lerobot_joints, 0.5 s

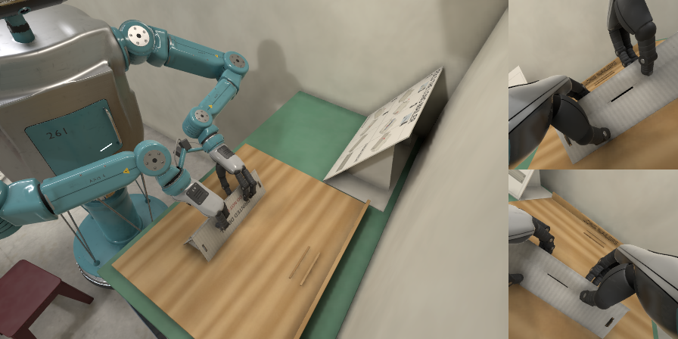R joints 90 -1 -85 78 46 -69 74, 562 136 70, -4 18 -98, 97 24 1, 19, tips 15 29 124, 21 62 125, 4 64 125. L joints 52 62 -65 132 2 -72 90, 525 241 43, 40 -9 -91, -90 -21 -38, 52, tips 15 -16 124, 21 -82 125, 4 -83 126. Torso joints 214. Camera 897 -84 673, -47 49 -73, 69 72 4
{"right_j1.pos": 90.5, "right_j2.pos": -1.3, "right_j3.pos": -85.1, "right_j4.pos": 78.4, "right_j5.pos": 45.9, "right_j6.pos": -69.4, "right_j7.pos": 73.7, "right_grip.pos": 20, "right_thumb_x.pos": 14.9, "right_thumb_y.pos": 28.6, "right_thumb_z.pos": 124.3, "right_index_x.pos": 21.0, "right_index_y.pos": 61.8, "right_index_z.pos": 125.3, "right_middle_x.pos": 3.7, "right_middle_y.pos": 64.2, "right_middle_z.pos": 125.1, "left_j1.pos": 52.4, "left_j2.pos": 61.7, "left_j3.pos": -64.6, "left_j4.pos": 132.2, "left_j5.pos": 2.3, "left_j6.pos": -71.9, "left_j7.pos": 90.1, "left_grip.pos": 54, "left_thumb_x.pos": 15.5, "left_thumb_y.pos": -16.1, "left_thumb_z.pos": 124.0, "left_index_x.pos": 21.3, "left_index_y.pos": -82.3, "left_index_z.pos": 125.2, "left_middle_x.pos": 4.0, "left_middle_y.pos": -83.2, "left_middle_z.pos": 125.5, "t1.pos": 213.7}

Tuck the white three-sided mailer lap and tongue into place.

{"right_j1.pos": 90.3, "right_j2.pos": -1.4, "right_j3.pos": -85.2, "right_j4.pos": 78.2, "right_j5.pos": 45.8, "right_j6.pos": -69.9, "right_j7.pos": 74.1, "right_grip.pos": 25, "right_thumb_x.pos": 14.8, "right_thumb_y.pos": 26.2, "right_thumb_z.pos": 124.4, "right_index_x.pos": 21.1, "right_index_y.pos": 64.8, "right_index_z.pos": 125.3, "right_middle_x.pos": 3.7, "right_middle_y.pos": 66.8, "right_middle_z.pos": 125.0, "left_j1.pos": 55.1, "left_j2.pos": 61.7, "left_j3.pos": -62.8, "left_j4.pos": 133.3, "left_j5.pos": 8.2, "left_j6.pos": -74.4, "left_j7.pos": 87.8, "left_grip.pos": 58, "left_thumb_x.pos": 15.5, "left_thumb_y.pos": -13.3, "left_thumb_z.pos": 124.1, "left_index_x.pos": 21.4, "left_index_y.pos": -84.8, "left_index_z.pos": 125.3, "left_middle_x.pos": 4.0, "left_middle_y.pos": -85.6, "left_middle_z.pos": 125.6, "t1.pos": 213.6}
